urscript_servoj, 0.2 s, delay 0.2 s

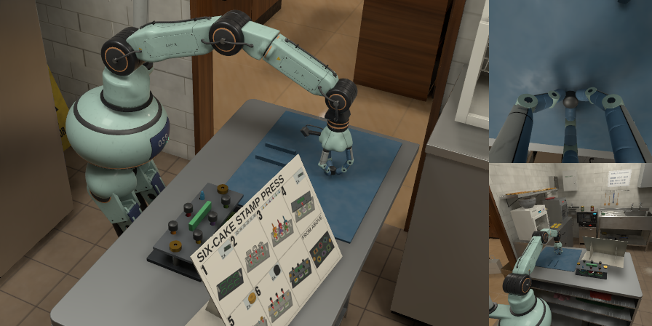R joints 6 57 53 1 65 -68, 659 -73 23, 0 0 -100, 47 88 0, 20, tips 0 -17 146, 15 9 146, -16 9 146. Torso joints 303. Base. Camera 859 -1611 1211, -23 76 -61, 95 30 2
servoj([0.1082, 0.9939, 0.9182, 0.0087, 1.1281, -1.1895])
rq_move(220)
set_thumb([0.000, -0.017, 0.146])
set_index([0.015, 0.009, 0.146])
set_middle([-0.016, 0.009, 0.146])
set_torso([0.303])
set_base([0.000, 0.000, 0.0000])

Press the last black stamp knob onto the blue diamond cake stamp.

servoj([0.1596, 0.8559, 1.0880, 0.0156, 1.0957, -1.2439])
rq_move(246)
set_thumb([0.000, -0.013, 0.145])
set_index([0.010, 0.006, 0.144])
set_middle([-0.010, 0.006, 0.143])
